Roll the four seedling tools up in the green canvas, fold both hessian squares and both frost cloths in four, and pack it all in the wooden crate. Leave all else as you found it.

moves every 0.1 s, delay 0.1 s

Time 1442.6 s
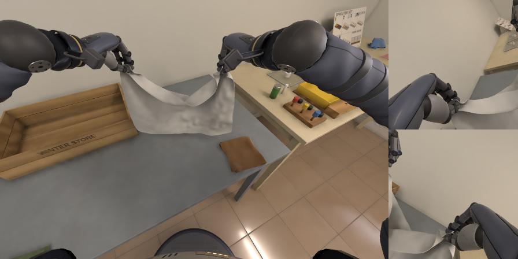C550 R522555360482588543467453582000t515539625i523551626m503550626r488547622l473549609e613552301 L452554360515588544471547417000t515456622i522445625m504445624r487449622l472447610e373553279 E500550

R500481500e500481500 L500481500e500480500
R500483500e500483500 L500483500e499483499
R500482500e499482500 L500482500e500482500
R500480500e500480500 L500480500e500480500
R500480499e500480500 L500480499e500481500
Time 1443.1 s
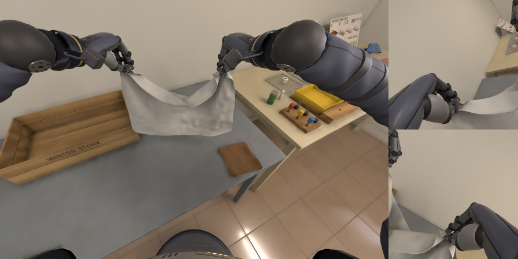C550 R522555360482588543467453582000t515539625i523551626m503550626r488547622l473549609e613551301 L452554360515588544471547417000t515456622i522445625m504445624r487449622l472447610e373552279 E500550

R501482499e500482500 L500482499e500482499
R500481500e500481500 L500481500e500481500
R500480500e500480500 L500480500e500480500
R500481500e500481500 L500481500e500481500
R500482500e500482500 L500482500e500482500
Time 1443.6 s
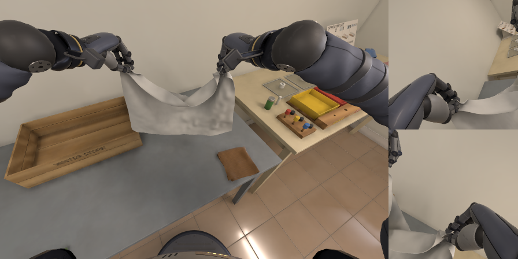C550 R522554360482588543467453582000t515539625i523551626m503550626r488547622l473549609e613551301 L452554360515588544471547417000t515456622i522445625m504445624r487449622l472447610e373552279 E500550

R500484500e500483500 L500484500e500482499
R500488499e501485499 L500488499e498484497
R500494499 L500494499e499491498
hold
hold
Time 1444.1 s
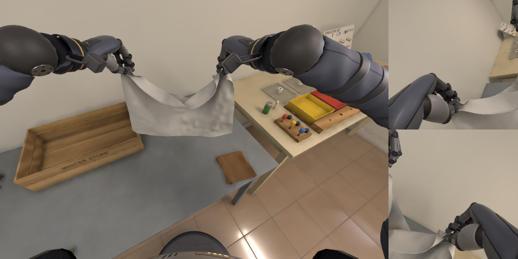C550 R522556360482588543467453582000t515539625i523551626m503550626r488547622l473549609e613553301 L452556360515588544471547417000t515456622i522445625m504445624r487449622l472447610e373554279 E500550

hold
hold
hold
hold
hold
hold
